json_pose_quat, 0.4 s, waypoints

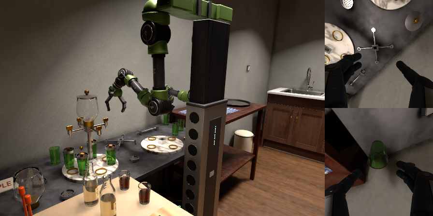R 502 -338 124, 32 -12 -94, 35 94 0, 79, tips 0 -49 146, 12 48 147, -12 48 147. L 413 251 256, 0 0 -100, 82 58 0, 79, tips 0 49 146, 12 -47 147, -12 -47 147. Base. Camera -770 1061 608, 67 -71 -23, -72 -69 2
{"right": {"position": [0.502, -0.338, 0.124], "rotation": [0.169, 0.174, 0.970, -0.030], "gripper": 0.079, "thumb": [0.000, -0.049, 0.146], "index": [0.012, 0.048, 0.147], "middle": [-0.012, 0.048, 0.147]}, "left": {"position": [0.413, 0.251, 0.256], "rotation": [0.000, -0.460, -0.888, 0.000], "gripper": 0.079, "thumb": [0.000, 0.049, 0.146], "index": [0.012, -0.047, 0.147], "middle": [-0.012, -0.047, 0.147]}, "base": [0.000, 0.000, 0.000]}

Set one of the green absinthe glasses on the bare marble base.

{"right": {"position": [0.500, -0.339, 0.120]}}
